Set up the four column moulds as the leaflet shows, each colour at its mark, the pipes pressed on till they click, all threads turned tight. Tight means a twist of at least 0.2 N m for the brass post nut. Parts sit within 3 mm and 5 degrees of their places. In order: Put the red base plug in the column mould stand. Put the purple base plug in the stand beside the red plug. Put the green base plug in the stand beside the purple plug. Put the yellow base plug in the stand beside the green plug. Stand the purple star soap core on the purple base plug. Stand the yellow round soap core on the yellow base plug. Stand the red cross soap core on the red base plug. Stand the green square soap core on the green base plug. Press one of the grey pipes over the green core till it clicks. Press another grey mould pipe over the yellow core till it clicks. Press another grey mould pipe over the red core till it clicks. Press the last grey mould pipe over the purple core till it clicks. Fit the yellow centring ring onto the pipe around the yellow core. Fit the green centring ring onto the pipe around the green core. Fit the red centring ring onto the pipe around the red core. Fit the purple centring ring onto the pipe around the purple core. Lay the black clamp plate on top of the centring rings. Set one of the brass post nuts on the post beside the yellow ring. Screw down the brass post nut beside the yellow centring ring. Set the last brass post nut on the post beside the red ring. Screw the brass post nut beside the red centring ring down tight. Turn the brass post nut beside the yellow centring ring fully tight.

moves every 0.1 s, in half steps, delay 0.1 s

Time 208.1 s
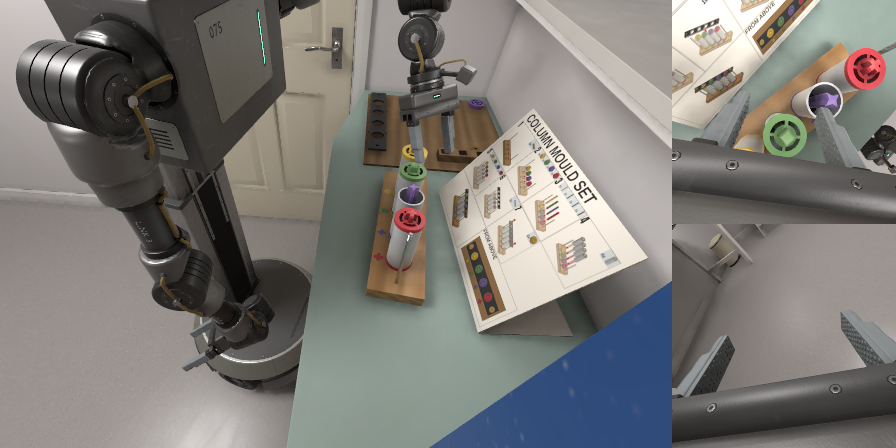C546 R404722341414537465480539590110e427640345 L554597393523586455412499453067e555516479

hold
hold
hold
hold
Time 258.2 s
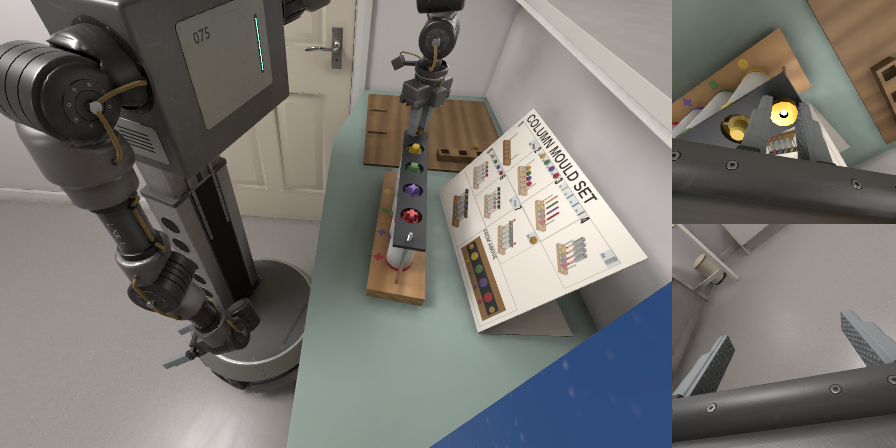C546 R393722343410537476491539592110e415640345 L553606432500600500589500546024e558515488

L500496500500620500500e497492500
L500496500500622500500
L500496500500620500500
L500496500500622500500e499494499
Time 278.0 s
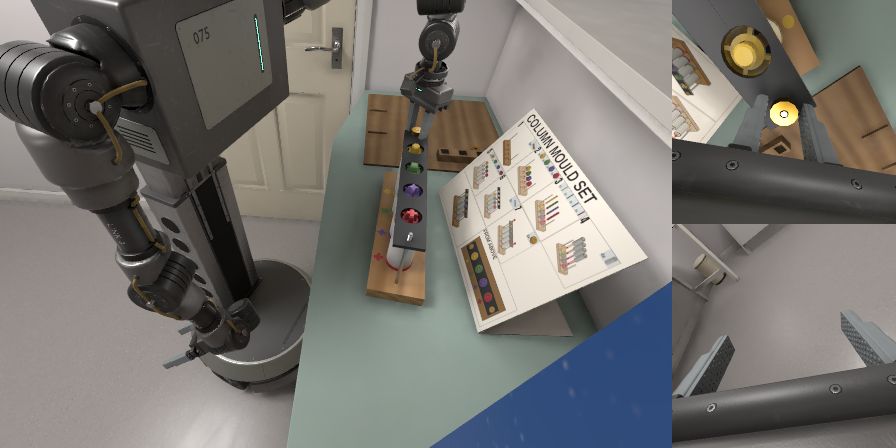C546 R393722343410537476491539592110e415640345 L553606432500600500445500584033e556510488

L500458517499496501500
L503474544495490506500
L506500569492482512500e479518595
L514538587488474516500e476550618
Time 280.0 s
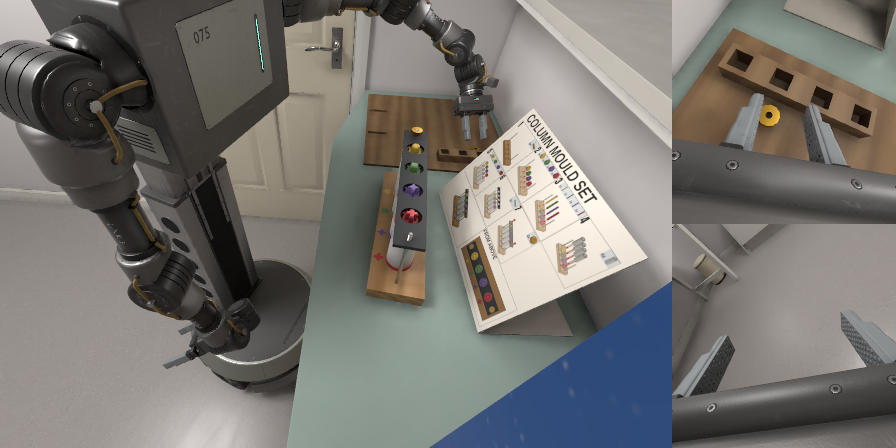C546 R393722343410537476491539592110e416640345 L616640475511565425401500486042e547561524

hold
L501498496
hold
hold
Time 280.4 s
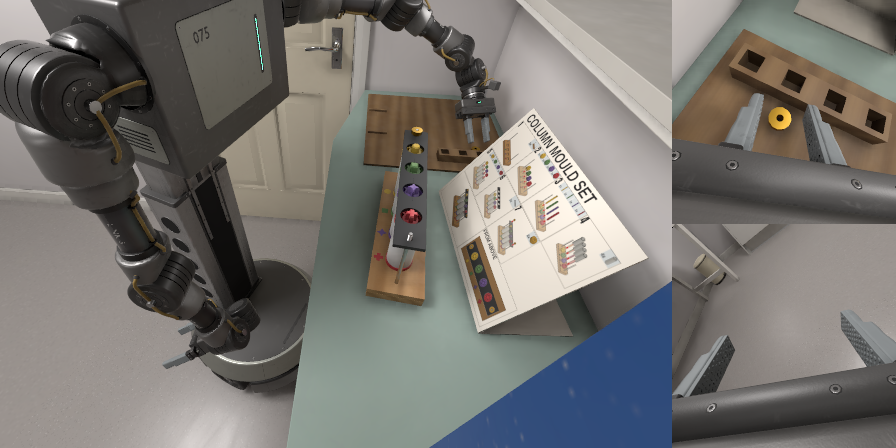C546 R393722343410537476491539592110e416640345 L617640474512564424401500484042e547562523

hold
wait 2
L500498497
hold
hold
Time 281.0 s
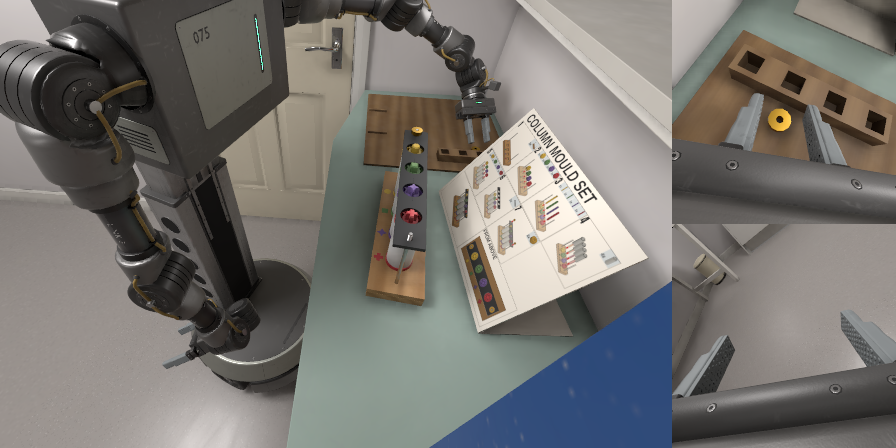C546 R393722343410537476491539592110e416640345 L617640474512564424401500484042e547561523

L500500500
hold
L499508501
L499520501
L499530501
L500534500
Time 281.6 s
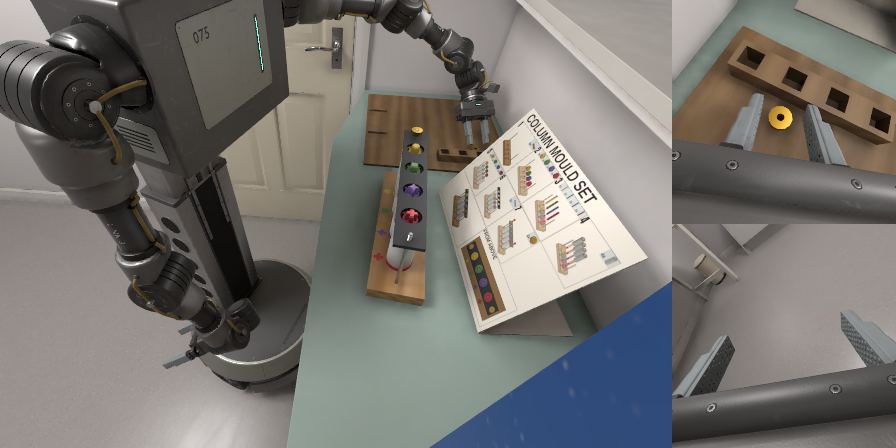C546 R393722343410537476491539592110e416640345 L617644474512564424401500485042e548564522

L500528500
L500516500
hold
hold
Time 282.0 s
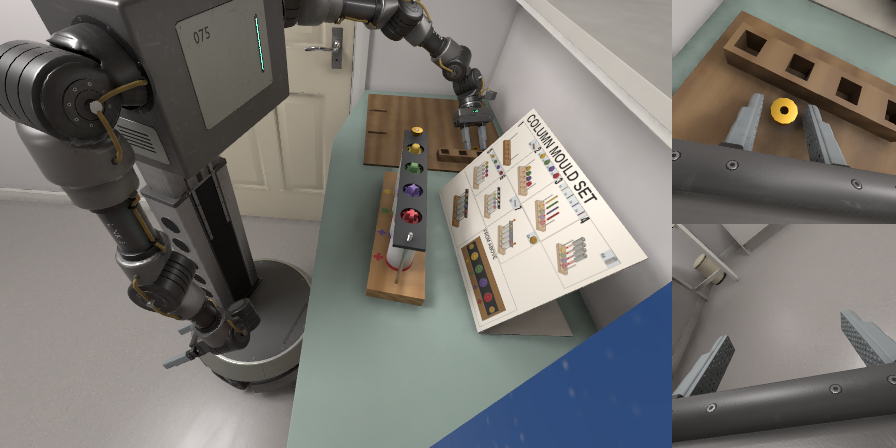C546 R393722343410537476491539592110e416640345 L617648474512564424401500484042e548567520

L499500499500500500479
hold
L500500500
hold
hold
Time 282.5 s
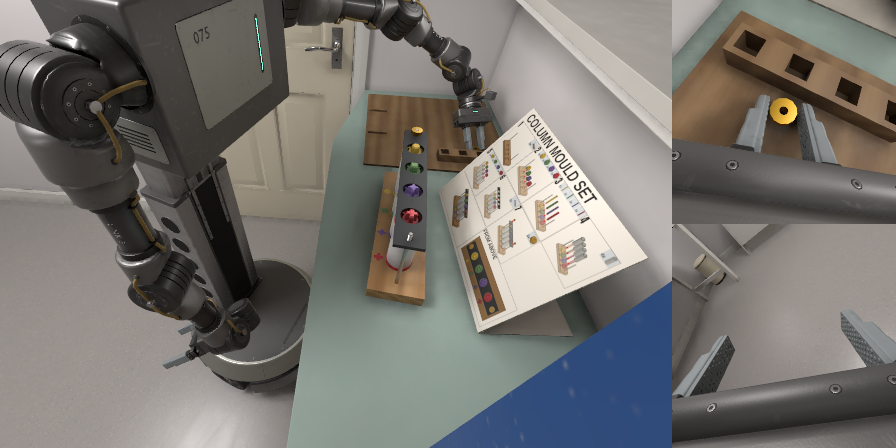C546 R393722343410537476491539592110e416640345 L617648474512564424401500484025e548567520

L500498500500500500493
L500498500500500500493
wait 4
L499486499
L499468499
L493436493500498500500
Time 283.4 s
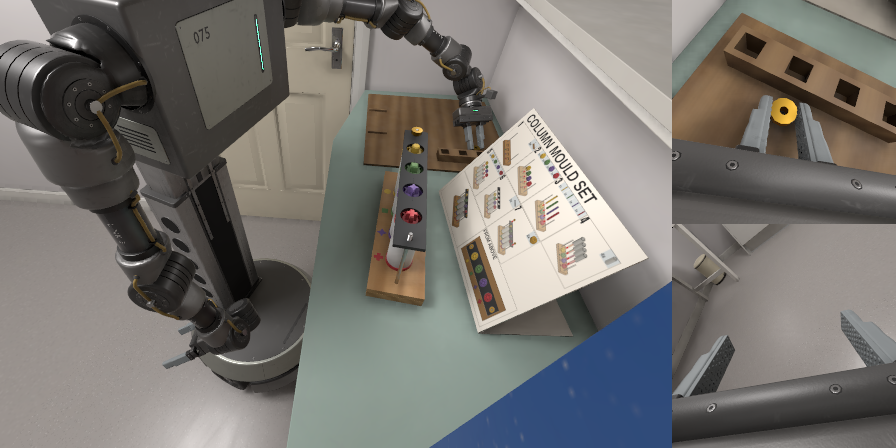C546 R393722343410537476491539592110e416640345 L617645474512564424401500484025e548565522

L485410486500496500500
L471394470500494500500
L456394453500494500500
L442402434500494500500
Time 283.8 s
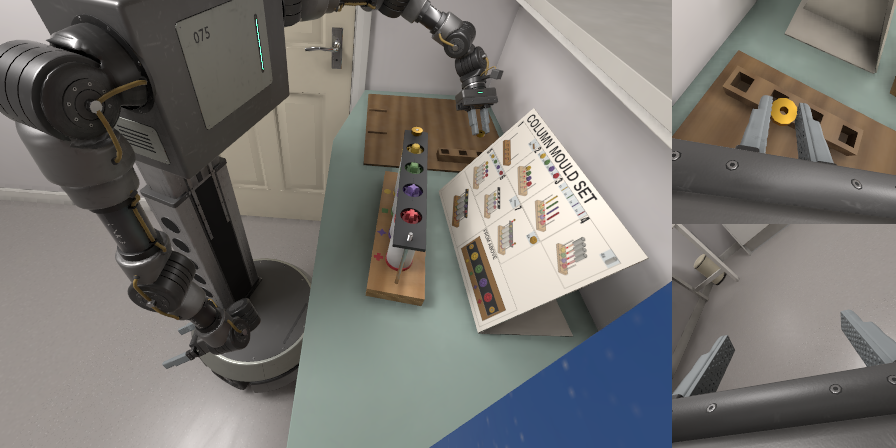C546 R393722343410537476491539592110e416640345 L610623467516564425402501480025e541552533

L430414423500492500500
L423432413499492501500
L418444409499492501500e478482520
L417454405499492501500e492484509
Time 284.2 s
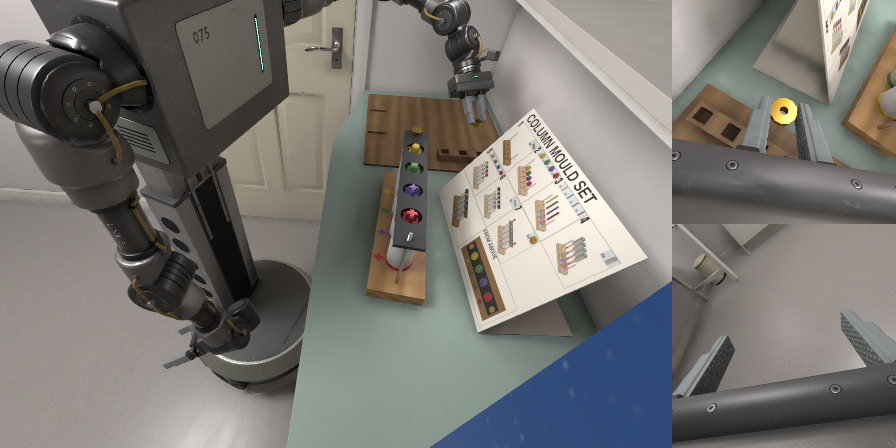C546 R393722343410537476491539592110e416640345 L597611451520565426403500474025e535547540

L417458405500490500500
L415460403500490500500
L418458403499490499500
L419454402497490500500
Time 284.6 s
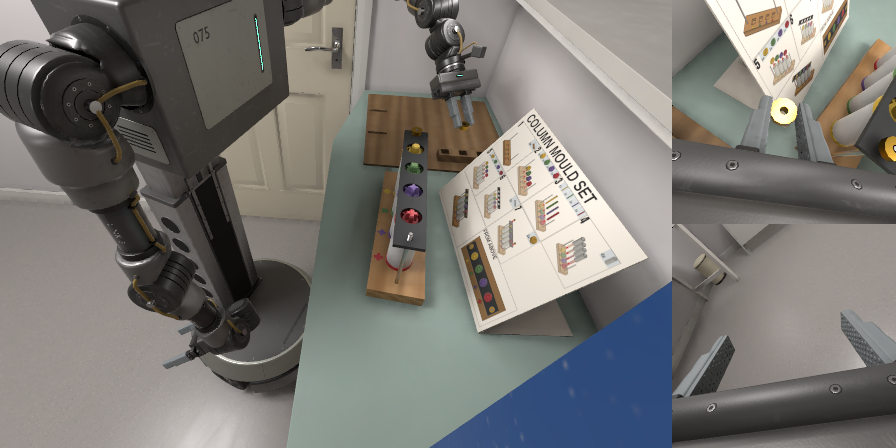C546 R393722343410537476491539592110e416640345 L580602432526564428406501467025e537545538

L424452403499490501500e553474440
L426448400500490500500e567456415
L432446400500490500500
L433450396500490500500
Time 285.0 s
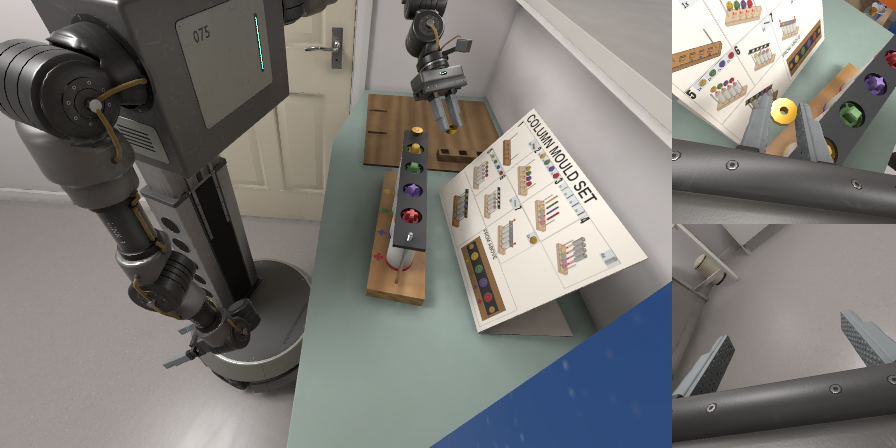C546 R393722343410537476491539592110e416640345 L565592412531564430408500460025e549537522

L436454390500488500500
L437472389500488500500e554406309
L437488386500490500500
L436508384501490501500
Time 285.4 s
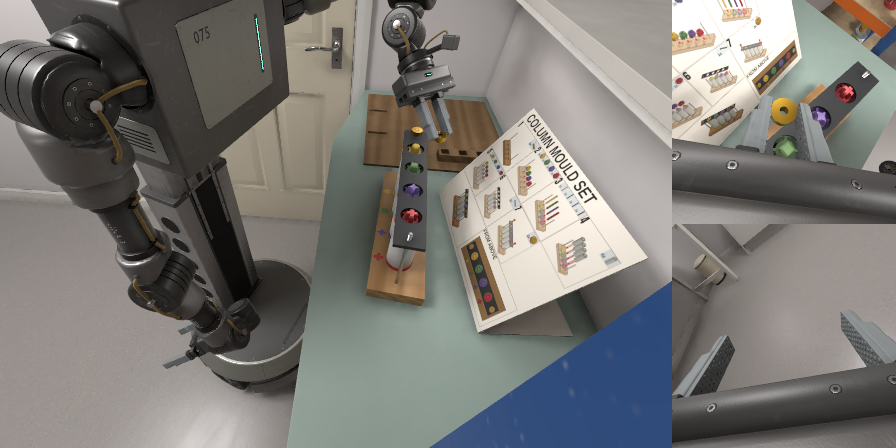C546 R393722343410537476491539592110e416640345 L552586389536564432412501453025e560520485

L437522386501490501500
L437536386500490500500e463464280
L442542390497492500500e448486305
L445546398499494501500e443506333
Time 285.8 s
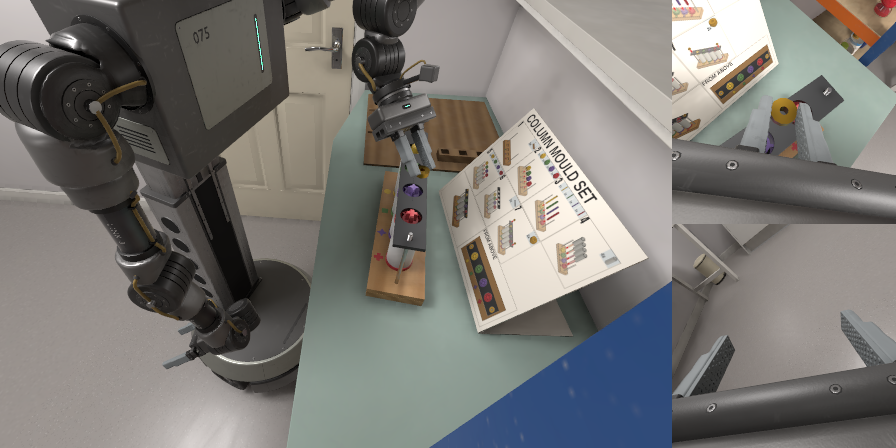C546 R393722343410537476491538592110e416640345 L539592366540564435415500448025e554512442

L451542415500496500500e447520367
L466536443500496500500
L482528469
L494516489
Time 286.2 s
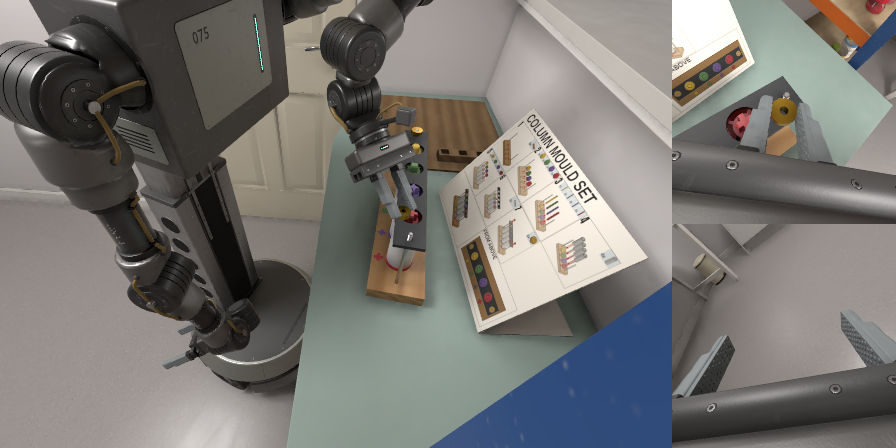C546 R393722343410537476491538592110e416640345 L532600353542564436416501445025e546517422

hold
hold
hold
hold
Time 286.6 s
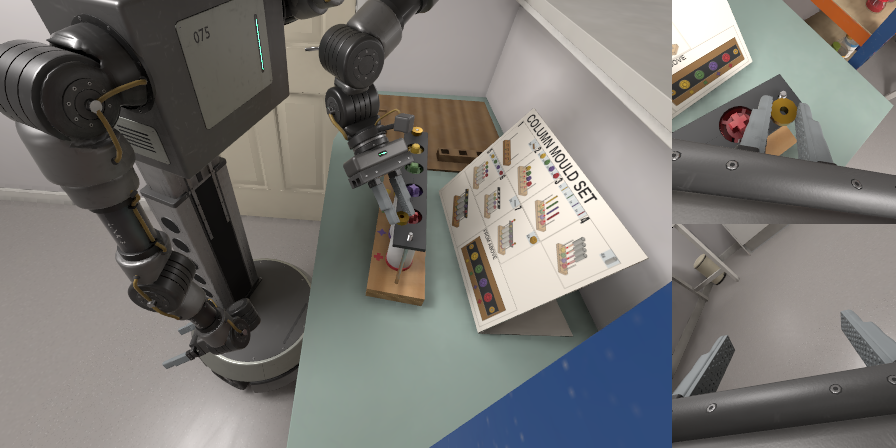C546 R393722343410537476491539592110e416640345 L532600353542564436416500445025e546517421

hold
hold
L500500503
L500500503
hold
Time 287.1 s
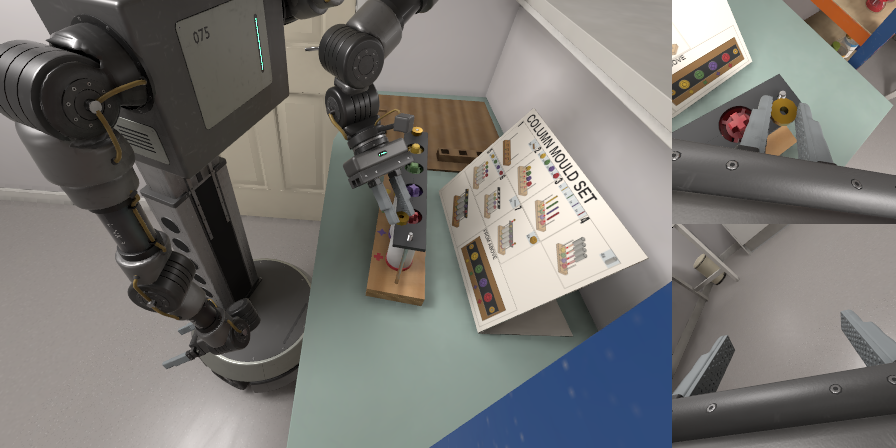C546 R393722343410537476491539592110e416640345 L532600353542564436416500445025e546517421

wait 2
L501500499
L503500497
L505500494
L507500493
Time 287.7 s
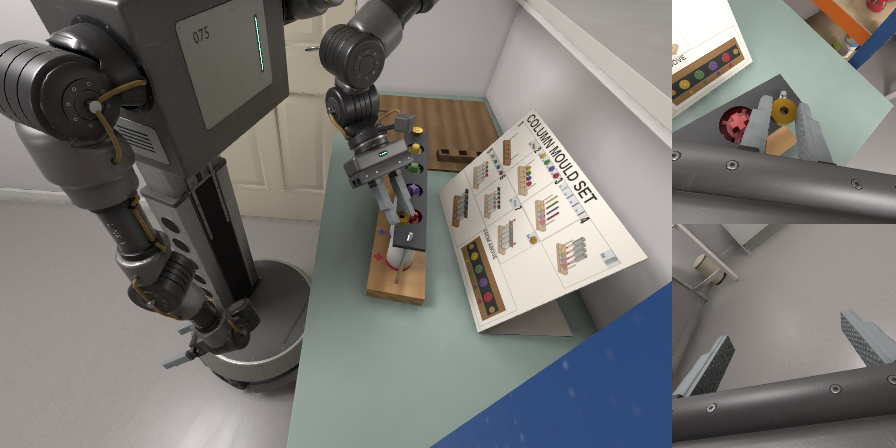C546 R393722343410537476491539592110e416640345 L532601352542564436416500445025e546518422

L507500490
L507500490
L505500491
L507500493
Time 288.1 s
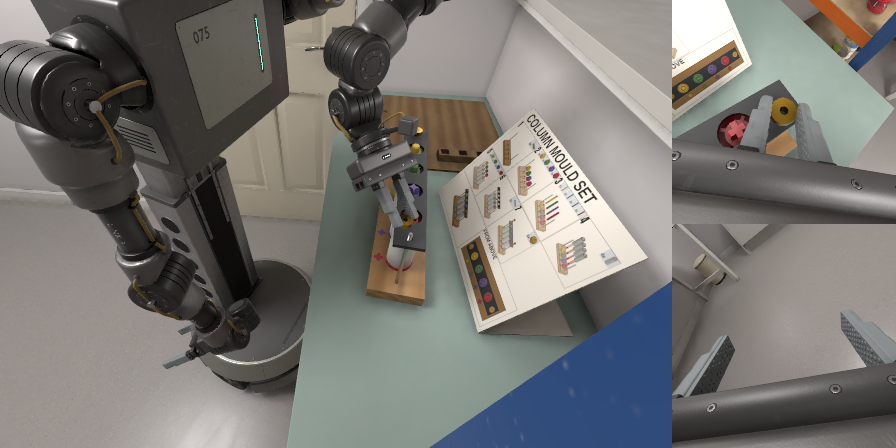C546 R393722343410537476491539592110e416640345 L534601350542564436416500445025e547519422

L508500491
L508500491
L507500490
L505500491
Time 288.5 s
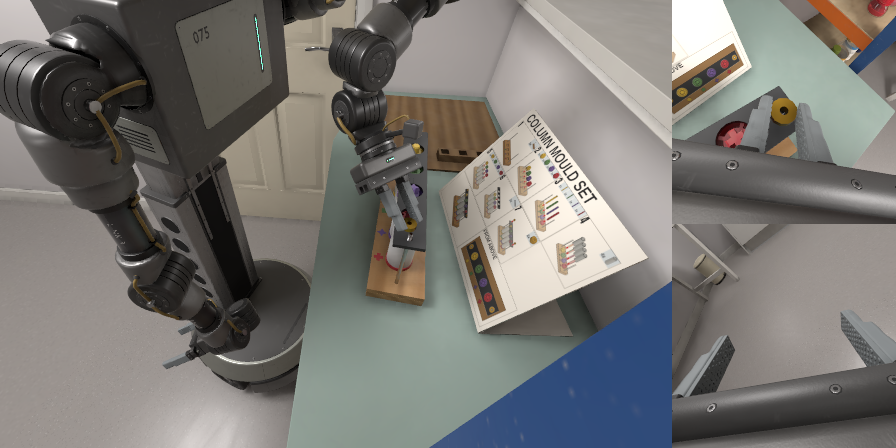C546 R393722343410537476491539592110e416640345 L535601349542564436416500445025e548520423

L504502493
L503504494
L501508499
L500510500
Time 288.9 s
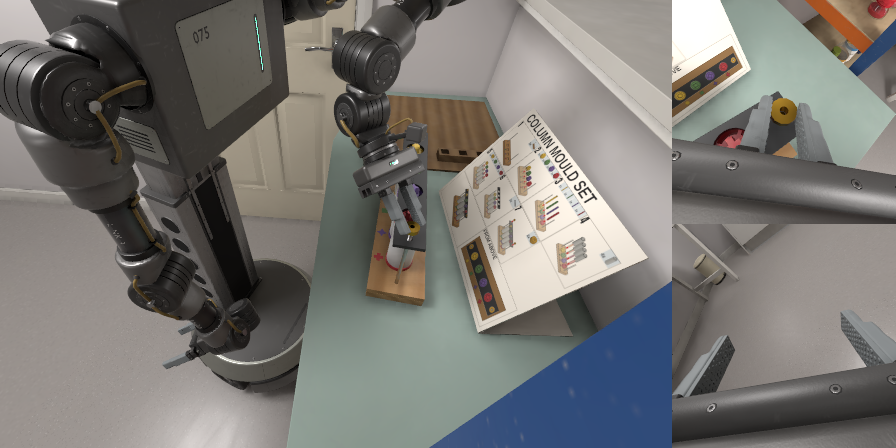C546 R393722343410537476491539592110e416640345 L536601347542564436416500445025e549522423

L500512500
L500512500
L500510500
L500506500
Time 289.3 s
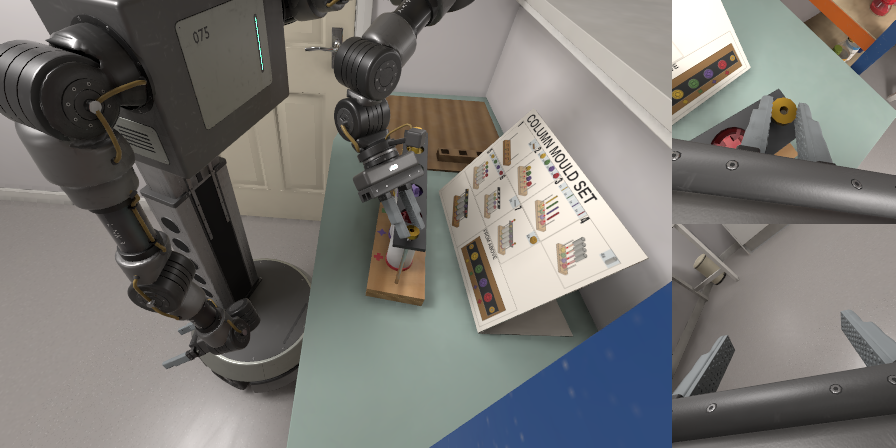C546 R393722343410537476491539592110e416640345 L536604347542564436416500445024e549524423

L500498500
hold
hold
hold
hold
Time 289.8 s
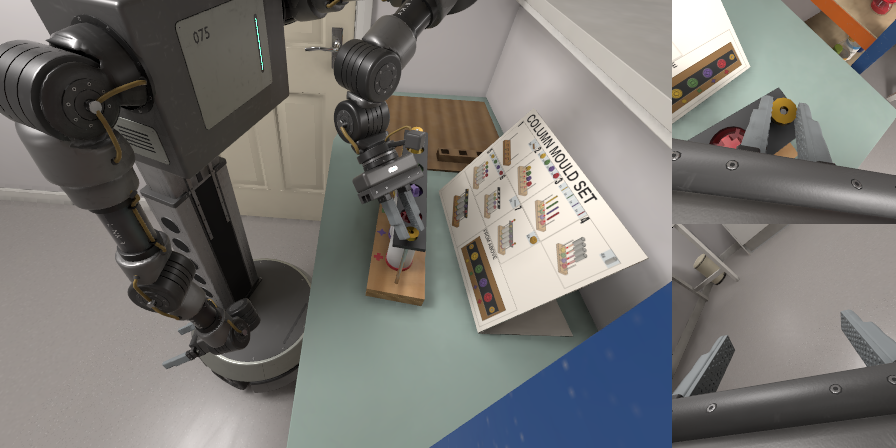C546 R393722343410537476491539592110e416640345 L536604347542564436416500445024e549524423

hold
L501500501500500500510
hold
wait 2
L499500501
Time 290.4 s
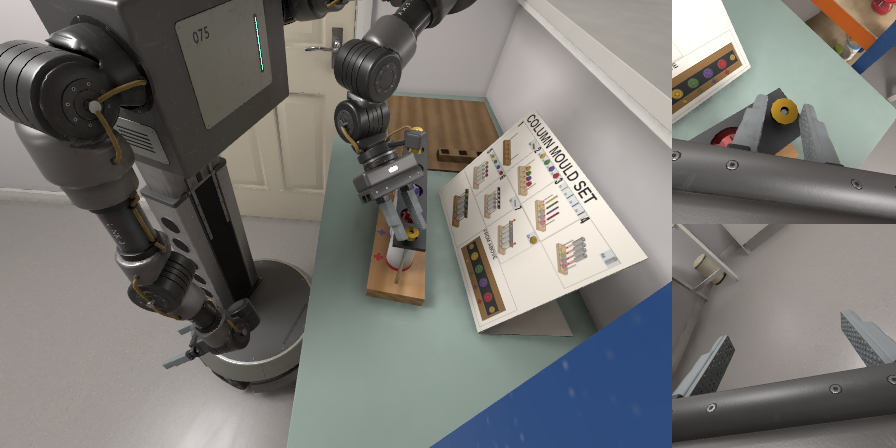C546 R393722343410537476491539592110e416640345 L536604347542564436416500445034e549524423

hold
hold
hold
hold
L500486500
